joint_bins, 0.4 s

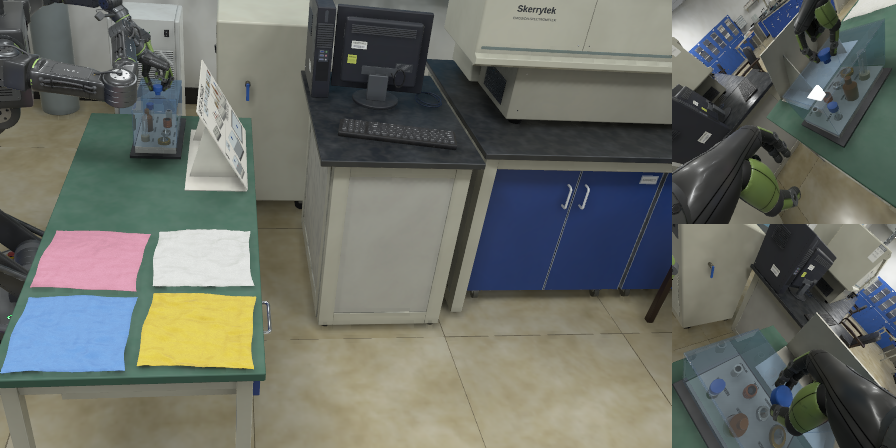R joints 83 24 -76 111 51 -92 73, 479 -12 993, 0 0 -100, 99 15 0, 22, tips 15 27 124, 24 63 125, 6 65 126, -10 43 56, -22 42 51. L joints 88 74 -84 118 86 -57 9, 448 258 982, 0 0 -100, -81 59 0, 42, tips 15 -18 124, 24 -75 125, 6 -76 125, -10 -40 66, -21 -40 59. Torso joints 402. Base. Camera 217 -2219 1918, 33 77 -55, 94 -34 9

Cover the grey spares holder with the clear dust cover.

127 128 127 128 127 129 128 20 128 128 128 128 128 128 128 128 128 128 128 128 128 128 128 128 128 128 128 128 128 128 113 128 128 128 128 128 128 128 128 128 128 128 128 128 128 128 128 128 128 128
